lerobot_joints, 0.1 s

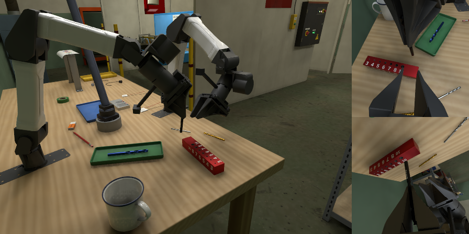R joints 51 14 94 27 88 2, 356 72 954, 42 56 -72, -77 64 5, 7. L joints 2 12 113 53 42 76, 359 135 935, -1 -75 -66, -96 19 -20, 28. Camera 789 -381 1230, -65 64 -41, 71 70 -3
{"right_j1.pos": 50.5, "right_j2.pos": 14.4, "right_j3.pos": 94.1, "right_j4.pos": 27.3, "right_j5.pos": 87.9, "right_j6.pos": 2.3, "right_grip.pos": 9, "left_j1.pos": 1.7, "left_j2.pos": 12.3, "left_j3.pos": 113.0, "left_j4.pos": 53.5, "left_j5.pos": 41.6, "left_j6.pos": 76.2, "left_grip.pos": 37}

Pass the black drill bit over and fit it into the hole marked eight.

{"right_j1.pos": 49.6, "right_j2.pos": 22.6, "right_j3.pos": 82.2, "right_j4.pos": 34.4, "right_j5.pos": 89.2, "right_j6.pos": 1.7, "right_grip.pos": 0, "left_j1.pos": -1.1, "left_j2.pos": 13.8, "left_j3.pos": 112.1, "left_j4.pos": 52.7, "left_j5.pos": 40.6, "left_j6.pos": 67.4, "left_grip.pos": 37}
